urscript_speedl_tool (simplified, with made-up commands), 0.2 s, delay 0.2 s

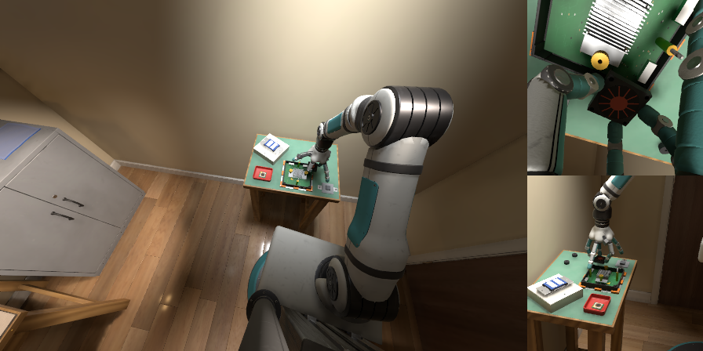R 261 763 508, 1 100 0, 63 -1 77, 49, tips 0 -31 147, 102 -33 139, 20 28 147, -19 26 147, -97 -32 141. Camera 834, 0 86 51, 100 0 0

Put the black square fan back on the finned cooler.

speedl(in_tool([0.073, -0.094, 0.020, -0.02, -0.03, -0.13]), a=5)
rq_move(200)
set_thumb([0.000, 0.000, 0.000])
set_index([0.000, 0.000, 0.000])
set_middle([0.000, 0.000, 0.000])
set_ring([0.000, 0.000, 0.000])
set_little([0.000, 0.000, 0.000])
